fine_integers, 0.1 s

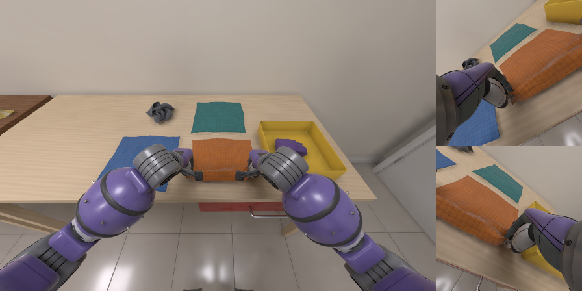R 439 -117 850, 1 0 -100, 100 -5 1, 0, tips 16 43 122, 21 57 125, 4 55 124, -13 53 122. L 446 104 847, 1 0 -100, -100 5 -1, 0, tips 16 -43 122, 21 -57 124, 5 -56 123, -12 -54 122. Base. Head 0 48. Camera 172 0 1290, 67 0 -74, 0 -100 0
43860,-11696,85041,22665,21656,153,0,1647,4286,12222,2061,5712,12511,398,5535,12420,-1260,5281,12185,44607,10426,84734,-21595,22703,-69,0,1572,-4288,12154,2051,-5747,12434,458,-5646,12347,-1229,-5446,12158,0,0,0,18,8372

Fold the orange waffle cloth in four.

44946,-11794,86641,22709,21698,54,0,1631,5020,11949,2094,5110,12268,422,5380,12337,-1261,5274,12186,45793,10328,86334,-21639,22749,25,0,1636,-4756,11974,2023,-5230,12250,458,-5578,12312,-1230,-5506,12158,1,5,1,20,8370
